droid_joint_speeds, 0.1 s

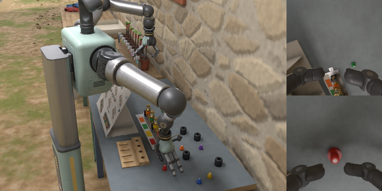R joints 81 77 -125 129 -56 -29 -144, 276 -360 37, 0 -3 -100, 13 -99 3, 24, tips 0 -22 129, 23 100 131, 0 20 131, -23 102 129. L joints 123 46 -126 94 -77 21 -83, 557 339 310, 1 -1 -100, 81 -58 1, 24, tips 0 22 129, 23 -102 129, 0 -20 130, -23 -102 129. Torso joints 858. Base. Camera -346 -1374 1006, 40 80 -45, 89 -45 0

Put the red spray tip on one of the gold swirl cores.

[-0.13, -0.09, -0.03, -0.16, 0.19, -0.02, -0.11, 0.81, 0.000, 0.000, 0.000, 0.000, 0.000, 0.000, 0.000, 0.000, 0.000, 0.000, 0.000, 0.000, 0.00, 0.00, 0.00, 0.00, 0.00, 0.00, 0.00, 0.81, 0.000, 0.000, 0.000, 0.000, 0.000, 0.000, 0.000, 0.000, 0.000, 0.000, 0.000, 0.000, 0.000, 0.000, 0.000, 0.00]
